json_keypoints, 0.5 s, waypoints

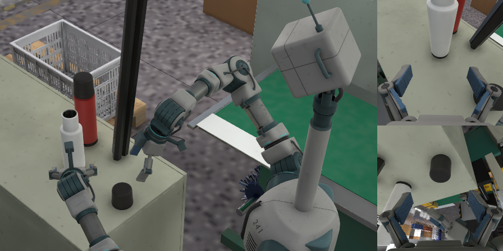R 474 -85 146, 40 13 -91, -44 89 -7, 96. L 655 -46 129, 33 -80 -50, -93 -38 0, 96. Base. Camera 94 1214 1417, 14 -76 -63, -98 -21 4
{"right": {"points": [424.9, -99.9, 254.4, 499.2, -136.3, 149.9, 447.8, -32.7, 141.6]}, "left": {"points": [616.0, 50.1, 189.0, 601.3, -67.8, 128.6, 708.8, -24.2, 128.8]}, "base": [0.0, 0.0, 0.000]}

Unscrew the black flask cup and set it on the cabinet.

{"right": {"points": [425.0, -96.7, 256.7, 499.2, -133.2, 152.1, 447.7, -29.7, 143.8]}, "left": {"points": [614.7, 52.4, 189.8, 600.1, -65.6, 129.5, 707.6, -22.1, 129.8]}, "base": [0.2, -0.1, 0.000]}
